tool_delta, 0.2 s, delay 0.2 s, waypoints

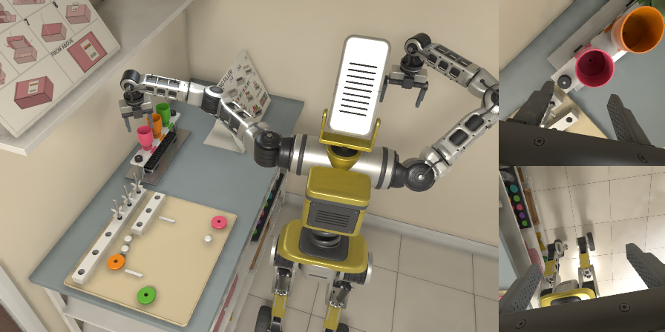R 532 834 1187, 0 100 0, 97 0 -23, 110. L -391 1005 1236, -2 100 7, 94 0 33, 70. Base. Camera 1250, 1 70 72, 100 -2 0

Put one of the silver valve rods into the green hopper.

R500500500 L427469516504520475460
